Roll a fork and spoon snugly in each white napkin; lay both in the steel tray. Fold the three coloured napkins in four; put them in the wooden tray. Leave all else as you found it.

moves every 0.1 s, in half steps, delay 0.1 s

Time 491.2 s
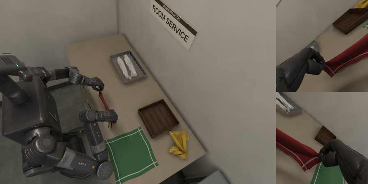C556 R475724347509599504589490544000t517545622i522557625m504553623r487551622l472553609e470722272 L447724404509600504410510457000t517454622i520442625m504443624r488446622l473444610e384723445

hold
hold
hold
hold
hold
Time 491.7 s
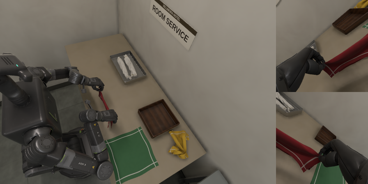C556 R475724347509600504589490544000t517545622i522557625m504553623r487551622l472553609e470722272 L447724404509600504410510457000t517454622i520442625m504443624r488446622l473444610e384723445

hold
hold
hold
hold
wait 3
R502504501 L504502501502498499500
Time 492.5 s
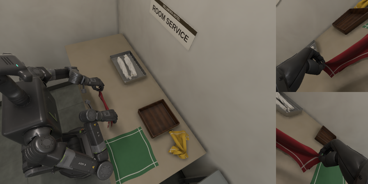C556 R475724347509600504589490544000t517545622i522557625m504553623r487551622l472553609e470722272 L447724404509600504410510457000t517454622i520442625m504443624r488446622l473444610e384723445

R507508504 L509506504
R514512506 L514512506
R517516508499500502500 L515518508499500502500
R517522508 L515522508497500503500
R514524506499500504500 L515524508497500505500
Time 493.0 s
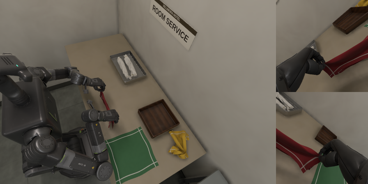C556 R477727348508600504589491544000t517545622i522557625m504553623r487551622l472553609e469722271 L449727405508600505411509456000t517454622i520442625m504443624r488446622l473444610e383723445

R516528506497500505500 L517528508497500505500
R519530507496500507500 L519530507496500507500
R522534511496500507500 L522534511496500507500
R527534513496500509500 L527534513496500507500
R531536516496500509500 L531536516496500507500
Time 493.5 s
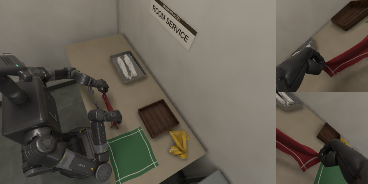C556 R482735350503600501590497544000t517545622i522557625m504553623r487551622l472553609e468724270 L454734407502600501410503456000t517454622i520442625m504443624r488446622l473444610e381725444

R536538517496500509500 L534538518496500507500
R536540519496500509500 L536538519494500510500
R538538519494500510500 L538538519493500512500
R538536519495500512500 L541536520495500512500
R540536518495500512500 L538538519495500512500
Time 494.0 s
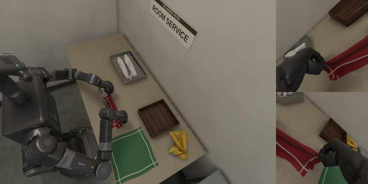C556 R491745355493600496589508544000t517545622i522557625m504553623r487551622l472553609e467725272 L463745412493600496410492456000t517454622i520441625m504443624r488446622l473444610e383726443

R539536520495500512500 L538536519495500512500
R538536519493502512500 L538536519493500512500t502477488
R536532519493500512500 L536532519494500510500
R534528518494500510500 L534528518494500510500
R531526516495500512500t502524488 L531524516495500512500
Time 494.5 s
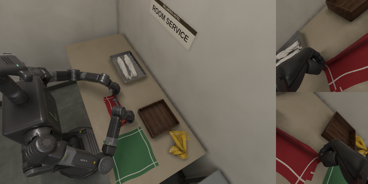C556 R501755360481598490588521543000t517546622i522557625m504553623r487551622l472553609e469724280 L473755417481598491412479457000t517454622i520441625m504443624r488446622l473444610e390725439

R528522513495500512500 L527522513495500512500i500517493
R524518510496500509500m501495498r500499500 L524518512494500510500
R519512509496500507500i498481492l500499500 L521514509496500507500
R514508506497500505500i498480492 L514508506497498505500r500501500l500501500
R510504506497500503500 L507504504499500504500m501506498
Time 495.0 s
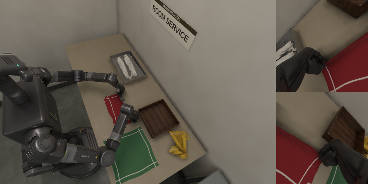C556 R508761363471595486585532542000t517546622i521558626m504553624r487551622l472553609e471722288 L481761420472595486415468459000t518453622i522441625m504444624r488446622l473444610e398723436

R502500501499500502500 L502500501499500502500
Rt503524487 Lt501477488
Li497518493
hold
Li498518493
